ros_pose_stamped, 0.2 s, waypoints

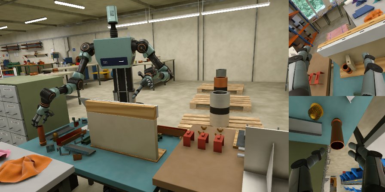R 550 -443 164, -5 -46 -88, 99 -10 0, 59, tips 0 -39 145, 12 37 147, -12 37 147. L 535 287 366, 91 -14 -39, -34 -79 -52, 126, tips 0 75 145, 12 -74 147, -12 -74 147. Base. Camera 1694 485 614, -96 -15 -23, -14 99 -6
right_pose: {position: {x: 0.5499, y: -0.4431, z: 0.1635}, orientation: {x: 0.721, y: 0.650, z: -0.180, w: 0.160}}
right_gripper: {position: 0.0593}
right_thumb: {thumb_x: 0.0000, thumb_y: -0.0390, thumb_z: 0.1454}
right_index: {index_x: 0.0115, index_y: 0.0374, index_z: 0.1469}
right_middle: {middle_x: -0.0115, middle_y: 0.0374, middle_z: 0.1469}
left_pose: {position: {x: 0.5351, y: 0.2873, z: 0.3657}, orientation: {x: -0.776, y: 0.305, z: -0.539, w: 0.120}}
left_gripper: {position: 0.1261}
left_thumb: {thumb_x: 0.0000, thumb_y: 0.0751, thumb_z: 0.1455}
left_index: {index_x: 0.0115, index_y: -0.0741, index_z: 0.1465}
left_middle: {middle_x: -0.0115, middle_y: -0.0741, middle_z: 0.1465}
base: {forward: 0.0000, left: 0.0000, turn_left: 0.000}

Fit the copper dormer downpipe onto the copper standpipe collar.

right_pose: {position: {x: 0.5497, y: -0.4427, z: 0.1382}, orientation: {x: 0.721, y: 0.650, z: -0.179, w: 0.160}}
right_gripper: {position: 0.0509}
right_thumb: {thumb_x: 0.0000, thumb_y: -0.0338, thumb_z: 0.1449}
right_index: {index_x: 0.0115, index_y: 0.0327, index_z: 0.1464}
right_middle: {middle_x: -0.0115, middle_y: 0.0326, middle_z: 0.1464}
left_pose: {position: {x: 0.5352, y: 0.2872, z: 0.3656}, orientation: {x: -0.776, y: 0.305, z: -0.539, w: 0.121}}
base: {forward: 0.0000, left: 0.0002, turn_left: 0.000}
